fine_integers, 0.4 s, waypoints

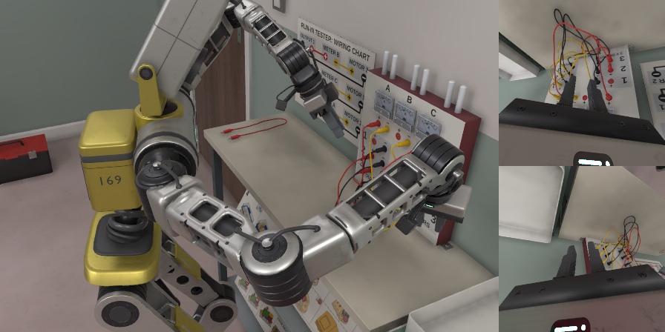R 524 -300 233, 28 37 -88, -79 61 0, 23. L 462 75 237, 53 -18 -83, 31 95 -1, 23. Base. Camera 111 -972 798, 10 85 -52, 99 -13 -1
52421,-29956,23283,-11920,24124,3003,2315,46211,7536,23717,3970,25172,-1321,2311,0,0,0

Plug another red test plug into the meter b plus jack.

52423,-29952,23259,-11920,24133,2983,2315,40978,17095,20484,10032,23905,-3077,2311,19,2,2
